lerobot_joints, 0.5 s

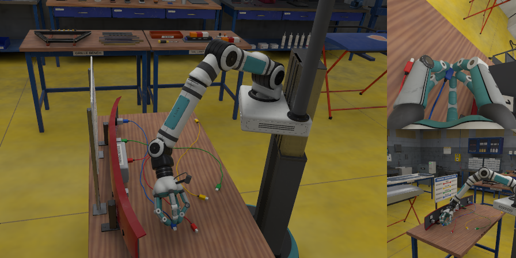R joints -48 60 83 -101 -45 158, 389 623 80, -31 70 -64, 95 19 -24, 21, tips 0 -19 143, 16 -5 142, 10 13 141, -9 18 143, -18 -9 143. Torso joints 786. Base. Camera 311 1441 910, 4 -87 -50, -99 -8 7
{"j1.pos": -47.7, "j2.pos": 60.5, "j3.pos": 82.7, "j4.pos": -100.5, "j5.pos": -45.4, "j6.pos": 158.2, "grip.pos": 13, "thumb_x.pos": 0.0, "thumb_y.pos": -19.2, "thumb_z.pos": 142.7, "index_x.pos": 16.2, "index_y.pos": -5.3, "index_z.pos": 141.8, "middle_x.pos": 9.5, "middle_y.pos": 13.2, "middle_z.pos": 141.5, "ring_x.pos": -8.8, "ring_y.pos": 18.2, "ring_z.pos": 143.2, "little_x.pos": -17.9, "little_y.pos": -9.4, "little_z.pos": 143.3, "t1.pos": 786.2, "forward.pos": 0.0, "left.pos": 0.0, "turn_left.pos": 0.0}

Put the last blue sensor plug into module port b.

{"j1.pos": -47.5, "j2.pos": 47.5, "j3.pos": 108.1, "j4.pos": -64.6, "j5.pos": -34.8, "j6.pos": 137.5, "grip.pos": 9, "thumb_x.pos": 0.0, "thumb_y.pos": -17.6, "thumb_z.pos": 141.7, "index_x.pos": 14.2, "index_y.pos": -4.3, "index_z.pos": 140.8, "middle_x.pos": 8.6, "middle_y.pos": 11.2, "middle_z.pos": 140.5, "ring_x.pos": -7.8, "ring_y.pos": 11.2, "ring_z.pos": 140.2, "little_x.pos": -12.8, "little_y.pos": -4.4, "little_z.pos": 140.3, "t1.pos": 786.2, "forward.pos": 0.1, "left.pos": 0.1, "turn_left.pos": 0.0}
